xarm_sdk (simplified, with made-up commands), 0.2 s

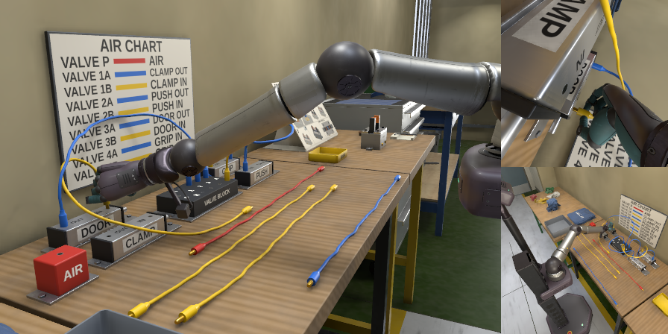R 862 287 70, 86 -32 -40, 34 94 -3, 2, tips 17 34 106, 18 58 108, 7 45 63, -10 43 55, -22 42 51. Base. Camera 126 968 366, 46 -86 -24, -88 -47 -2
arm.set_servo_cartesian([861.5, 287.4, 69.9, -175.4, 66.4, 164.4])
arm.set_gripper_position(20)
arm.move_thumb(17.4, 34.0, 105.9)
arm.move_index(18.4, 57.8, 107.6)
arm.move_middle(6.7, 44.8, 62.5)
arm.move_ring(-9.7, 43.2, 55.5)
arm.move_little(-22.0, 41.8, 50.6)
base.move(0.0, 0.0, 0.0)

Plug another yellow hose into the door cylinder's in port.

arm.set_servo_cartesian([859.6, 285.7, 66.6, -175.3, 66.5, 164.5])
arm.set_gripper_position(0)
arm.move_thumb(19.4, 43.0, 101.9)
arm.move_index(20.4, 47.8, 102.6)
arm.move_middle(6.7, 44.5, 63.1)
arm.move_ring(-9.8, 43.5, 55.3)
arm.move_little(-21.5, 41.3, 51.3)
base.move(0.0, -0.2, 0.0)
